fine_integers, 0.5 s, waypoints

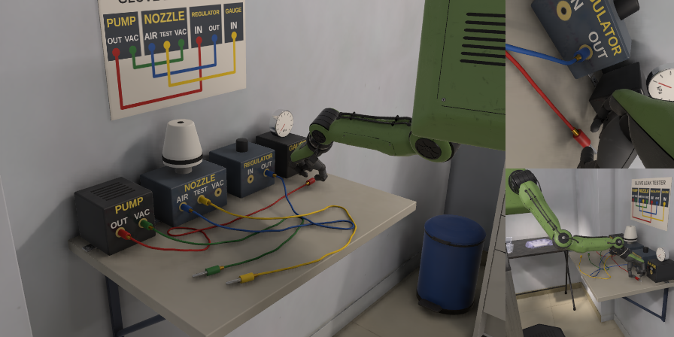R 538 -496 14, -13 -45 -88, 98 -17 -5, 14, tips 18 27 107, 18 67 108, 6 44 74, -10 40 66. Base. Camera -56 686 570, 52 -77 -37, -83 -55 -1
53786,-49598,1433,21406,18214,-5838,1366,1759,2671,10681,1757,6698,10793,638,4375,7428,-1001,4034,6625,0,0,0

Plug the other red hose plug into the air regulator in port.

53773,-49547,-77,20392,18761,-5937,1436,1754,2575,10667,1657,6785,10775,637,4378,7464,-1001,4034,6657,2,0,-2
